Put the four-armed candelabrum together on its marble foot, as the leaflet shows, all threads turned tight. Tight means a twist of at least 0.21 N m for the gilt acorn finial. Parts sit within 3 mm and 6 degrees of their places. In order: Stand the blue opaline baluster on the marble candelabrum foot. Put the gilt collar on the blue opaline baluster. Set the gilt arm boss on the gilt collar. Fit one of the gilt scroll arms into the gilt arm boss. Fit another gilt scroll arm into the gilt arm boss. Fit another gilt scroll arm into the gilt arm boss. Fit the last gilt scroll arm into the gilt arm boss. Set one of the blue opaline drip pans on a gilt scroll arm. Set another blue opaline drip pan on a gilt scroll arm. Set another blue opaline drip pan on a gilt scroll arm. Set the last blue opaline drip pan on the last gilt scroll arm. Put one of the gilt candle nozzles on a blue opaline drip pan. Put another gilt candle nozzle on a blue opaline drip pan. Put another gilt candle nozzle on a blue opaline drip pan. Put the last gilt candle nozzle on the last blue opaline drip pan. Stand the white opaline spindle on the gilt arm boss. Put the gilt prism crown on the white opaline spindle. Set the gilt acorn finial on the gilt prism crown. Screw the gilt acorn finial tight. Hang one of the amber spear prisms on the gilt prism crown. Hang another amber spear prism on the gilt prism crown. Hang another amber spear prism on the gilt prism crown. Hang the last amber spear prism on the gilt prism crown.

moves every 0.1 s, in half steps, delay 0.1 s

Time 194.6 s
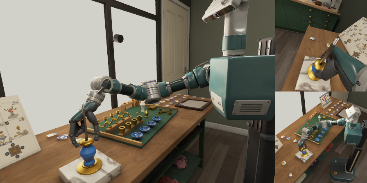C510 R453564374520594471415502447038t515510624i515582625m506544567r490542558l478541552e518542458

Rm500500506l500499504
Rr500499505l500500503
Rr500500502l500500502
hold
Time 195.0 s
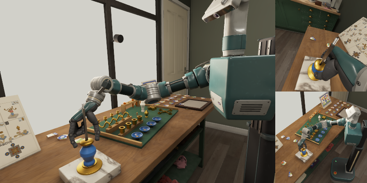C510 R453564374520594471415502447039t515509624i515583625m506543574r490540565l478540558e518542458

Rr500500501
hold
Rl501500501
hold
Rl501499501e504516486
Re509536470
Re511544460
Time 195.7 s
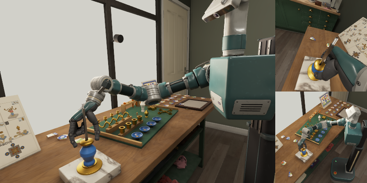C510 R453564374520594471415502447039t515509624i515583625m506543574r490540566l479539560e519546456

Re513544457
R502500499e513542452
Re514538450
Re514532450
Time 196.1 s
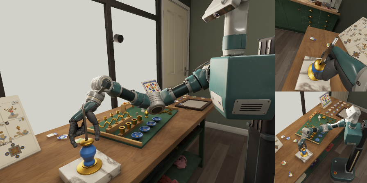C510 R453564374520594471416502447039t515509624i515583625m506543574r490540566l479539560e522555446

R502502499
hold
hold
R502498499
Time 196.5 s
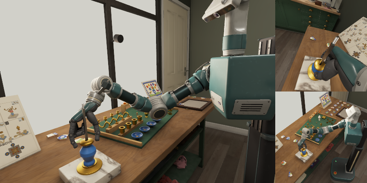C510 R453564374520594471416502447039t515509624i515583625m506543574r490540566l479539560e523557442

hold
R502496504t500497500i500503500
R495486521t500492500i500509500e492484524
R490476546t500488500i500512500e490478541
R499478575500502500500e500488561
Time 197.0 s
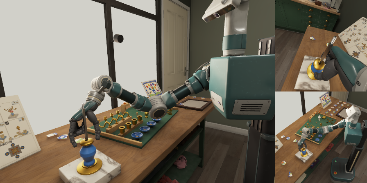C510 R452562377520594471416502447047t515504624i515590625m506543574r490540566l479539560e522554447

R512486595i500504500e512496584
R521488604500504500500e520492602
R525488604500506500500e526490601
R529490602500506500500
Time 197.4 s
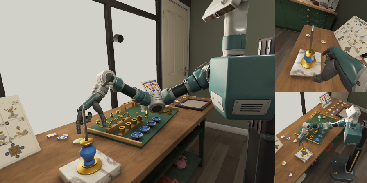C510 R455559398519594471414502449058t515497624i515596625m506543574r490540566l479539560e527553467

R530492600499506498500
R530490600499506498500
R532490600500506500500
R535490601502506499500
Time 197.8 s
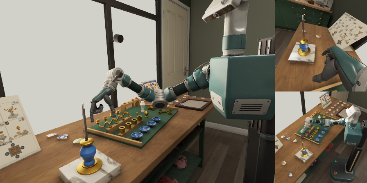C510 R461557420518593469412501453058t515497624i515596625m506543574r490540566l479539560e536555482

R536490599502506499500
R536490599500506500500
R538492598500506500500
R539492599502506499500
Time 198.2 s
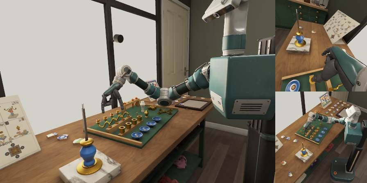C510 R469555442516593468409501458058t515497624i515596625m506543574r490540566l479539560e547555495

R540490599502506499500
R542490598500506500500
R543492595500506500500
R543494595500506500500
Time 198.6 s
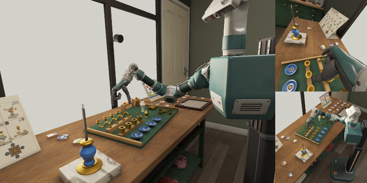C510 R478553464514594468408501462058t515497624i515596625m506543574r490540566l479539560e561553505

R544494597500506500500
R546494596502506499500
R547496595502506499500
R547496595500506500500
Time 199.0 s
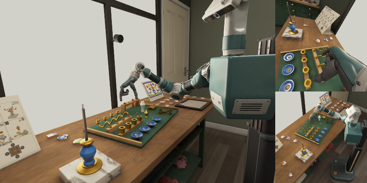C510 R487552485513594467406501466058t515497624i515596625m506543574r490540566l479539560e574549513

R549498594500506500500
R551502593502506499500
R553504592502508499500
R553506592500508500500
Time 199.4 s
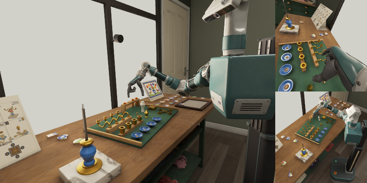C510 R498553506511594467404501471058t515497624i515596625m506543574r490540566l479539560e587545518

R553510592500506500500
R554514589502506499500
R555520588502506499500
R556528586500506500500
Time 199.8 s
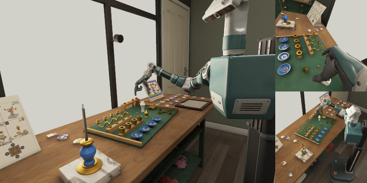C510 R510555526509594466403501476058t515497624i515596625m506543574r490540566l479539560e597542519

R554536582500506500500
R553548576502506499500
R549560567502506499500
R540576551502504499500
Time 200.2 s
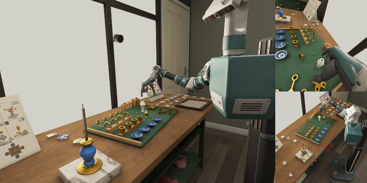C510 R521564544508593465402501481058t515497624i515596625m506543574r490540566l479539560e602544518

R531584538502502499500
R517576520
R508556507502502499500
R504528498
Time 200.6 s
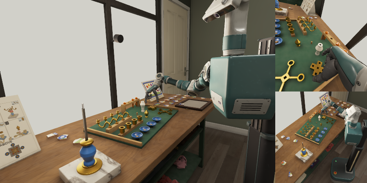C510 R527581551507593465402501482058t515497624i515596625m506543574r490540566l479539560e602549516

R503506496
hold
hold
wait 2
R503496496
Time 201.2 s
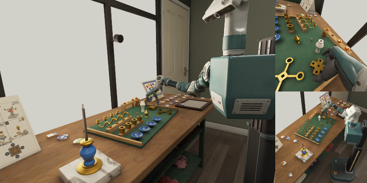C510 R527583551507594466401501483058t515497624i515596625m506543574r490540566l479539560e602549516

hold
R501496497
hold
hold
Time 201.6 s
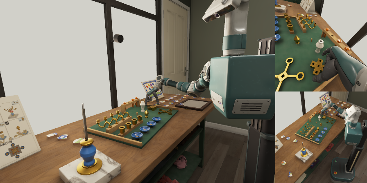C510 R527583551507594466401501483058t515497624i515596625m506543574r490540566l479539560e602549516

R503500496
R505514497
R505530497500498500500
R504534498
R501528497
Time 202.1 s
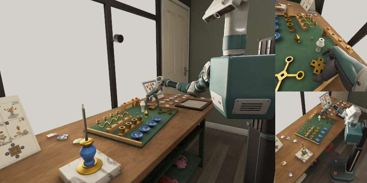C510 R527587551508594466402502482058t515497624i515596625m506543574r490540566l479539560e601551515

R501516497
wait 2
R503498496
Rt500504500i500496500
Rt500509500i500490500
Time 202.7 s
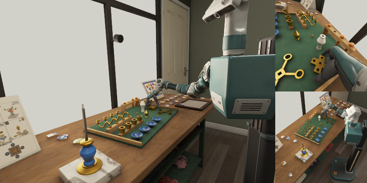C510 R527590551508594466402501482056t515498624i515595625m506543574r490540566l479539560e601552515

Rt500513500i500487500
Rt500502500i500498500
Rt501507500i501493500m500500499r500500499l500500499
Rt501517499i502483499m500500497r500500497l500500497
Rt501527497i502473497
Rm500500497r500500497l501500497
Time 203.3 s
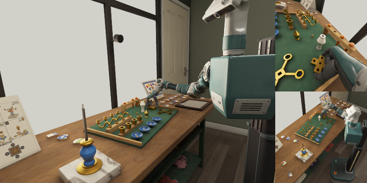C510 R527590551508594466402502482042t515508624i515585625m506543572r490540564l479539558e601552515

Rt501528496i502472496m500500497r500500497l501501497
Rt502528496m500500497r500500497
Rm500500497r500500497l500500498
Rm500500497r500500497l500500498
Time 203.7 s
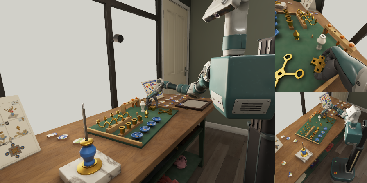C510 R527590551508594466402501482041t515508624i515585625m506543568r490540561l479540555e601552515

hold
R501494497m500500497r500501498l500501498
R503478496
R503454496
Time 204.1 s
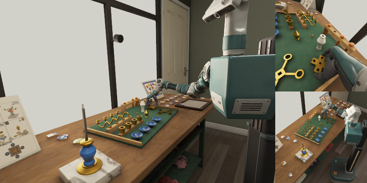C510 R527590551508594466402502482041t515508624i515585625m506544564r490540558l479540552e601551515

R498426492m500501499r499501499l500501499
R491406487500498500500e497462515
R481400476e490458519
R469402467498496501500r500501499e483460516
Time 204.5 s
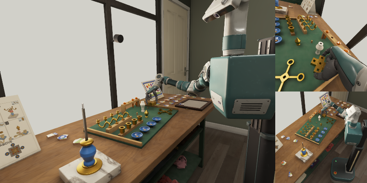C510 R525574550508594466402502481042t515508624i515585625m506544563r490541557l478541551e602544518

R459410456498496501500e474468511
R454416452500496500500
R449424446500496500500
R445428443500496500500
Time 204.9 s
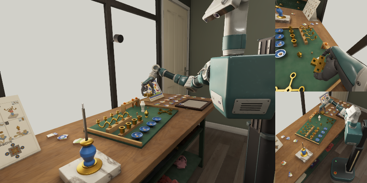C510 R516556541510593466402502478042t515508624i515585625m506544563r490542556l478541551e595538520

R443432439498496501500
R443432439499496503500
R441434439
R440436437500496500500
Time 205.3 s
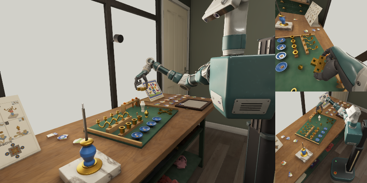C510 R503542529510593466403502476042t515508624i515585625m506544563r490542556l478541551e582536520

R438438438500496500500
R438438438498496501500
R439440435499496503500
R439442435501496502500
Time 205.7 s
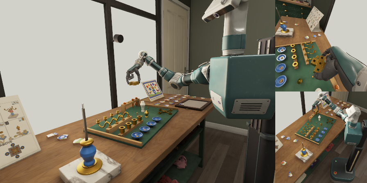C510 R489530516512593466404502473042t515508624i515585625m506544563r490542556l478541551e565532516

R436446434
R433450433500496500500
R432456432
R435464432
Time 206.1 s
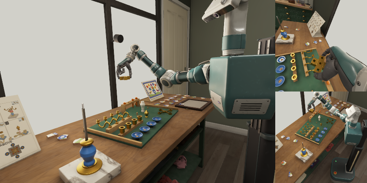C510 R474519502513593466405502470042t515508624i515585625m506544563r490542556l478541551e548525508

R448482444499498503500
R465498460
R484504479
hold
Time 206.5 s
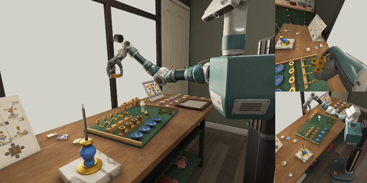C510 R463517492513593466405501469042t515508624i515585625m506544563r490542556l478541551e541523503

R503496496
hold
R501496497 B500501501
B498504508
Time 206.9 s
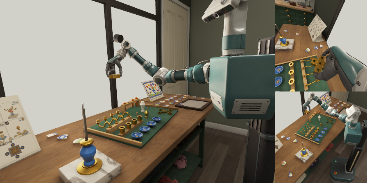C510 R463517492512593466405501469042t515508624i515585625m506544563r490542556l478541551e541523503

B496510520
B492517536
R503496492502500499500 B488524549
R503496492 B485529560
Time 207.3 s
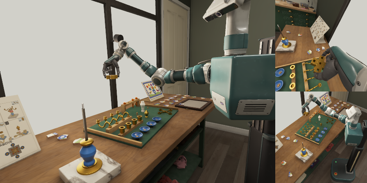C510 R458517476515593467407501462042t515508624i515585625m506544563r490542556l478541551e533523489

B484532568
B482534572
B482534573
B482533571
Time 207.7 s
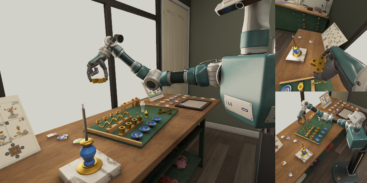C510 R449517429522593471417502444042t515508624i515585625m506544563r490542556l478541551e520523457

B484531567
B486528559
B488523548
B491517535
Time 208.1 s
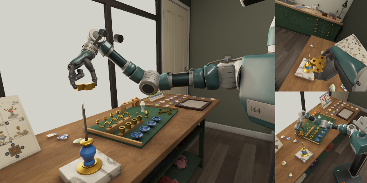C510 R451517385527593476430502429042t515508624i515585625m506544563r490542556l478541551e515523428

B495510521
hold
hold
hold
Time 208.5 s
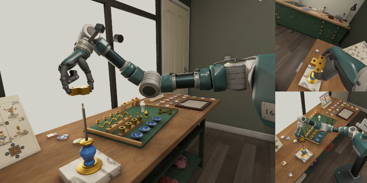C510 R453517373528593477433502425042t515508624i515585625m506544563r490542556l478541551e515523422

hold
hold
hold
hold
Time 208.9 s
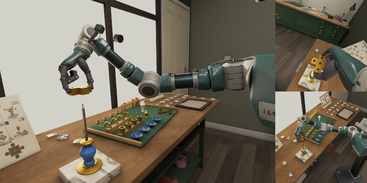C510 R453517374528593477433502426042t515508624i515585625m506544563r490542556l478541551e515523422

hold
R505512502
R505528502501500502500
R505532504
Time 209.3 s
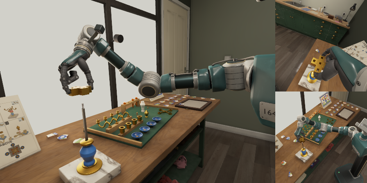C510 R453519374528593477433502426042t515508624i515585625m506544563r490542556l478541551e515525423

R504524503501502502500
R504512500
hold
hold
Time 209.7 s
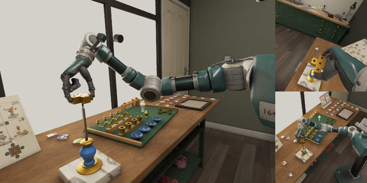C510 R453524374527594478433502426042t515508624i515585625m506544563r490542556l478541551e516528425

R504502500
R504512500501498502500
R503518501
R502518499
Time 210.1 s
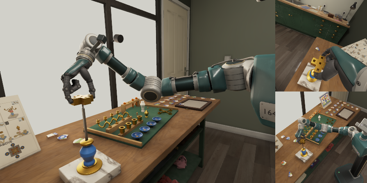C510 R453526374526594478433501426042t515508624i515585625m506544563r490542556l478541551e517530425

R504518498
R504518498
R504518500
R504514500
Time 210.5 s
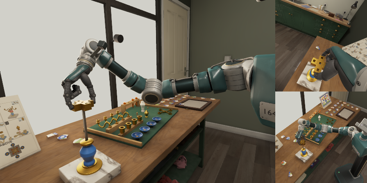C510 R453531374526594478433501426042t515508624i515585625m506544563r490542556l478541551e518533426

R504508498
hold
R504498498
hold
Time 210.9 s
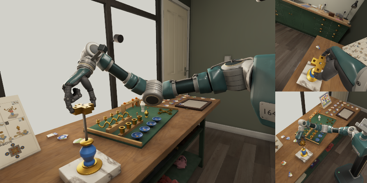C510 R453533374526594478433501426042t515508624i515585625m506544563r490542556l478541551e518533427

hold
hold
R504520498
R504546498
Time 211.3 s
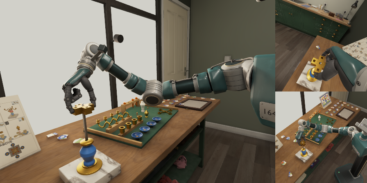C510 R453533374526594478433501426042t515508624i515585625m506544563r490542556l478541551e519534427

R504564500499500498500
R504568500
R504568498
R504562498
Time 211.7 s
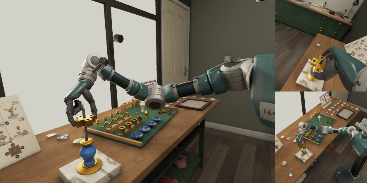C510 R453548374527594478433502425041t514508624i514585625m506544563r490542556l478541551e522542429

R504544498
R504528498
R504518498
R504514498
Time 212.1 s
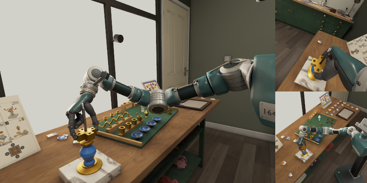C510 R453557374527594478433502425041t514508624i514585625m506544563r490542556l478541551e524546430

R504508500
hold
hold
R504500498t503521498i502479498r500501500
Rt501507500i501493500
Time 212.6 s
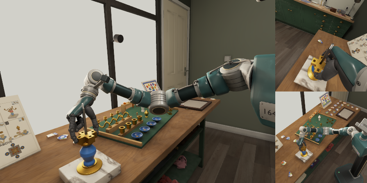C510 R453559374527594478433501425041t514508624i514585625m506544563r490542556l478541551e525547430

Rt500499500i500501500r500499500
Ri500501500r500499500
Rt500498500i500501500
Rt500498500i500502500
Rt500495500i500505500m500500502r500500501l500499501
Rt500492500i500508500m500499506r500498503l501498503
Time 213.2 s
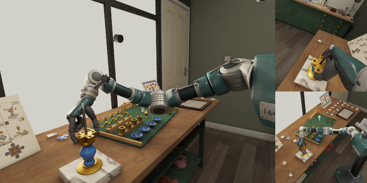C510 R454559374527594478433502425047t515505624i514589625m506544563r490542556l478541551e525547430

Rt500494500m500498507r500499506l501498505
Ri501502500m500499507
Rm500500505r500500503
Rr500500502l500500502
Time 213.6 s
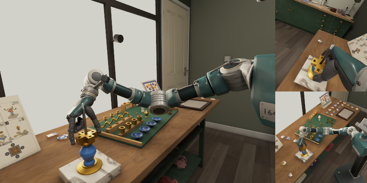C510 R454559374527594478433502425056t514498624i515595625m506543571r490540562l479539556e525547430

Rm500501502r500500502
Rr500500502l500500502
Rr500500502l500500502
Rr500500502
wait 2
R503500501
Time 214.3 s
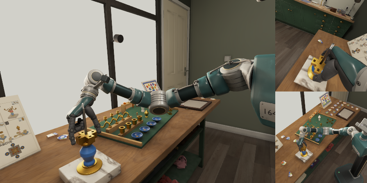C510 R453559374527594478433502425056t514498624i515595625m506544574r490540566l478539559e525547430

hold
R502498499
hold
hold
R491486514
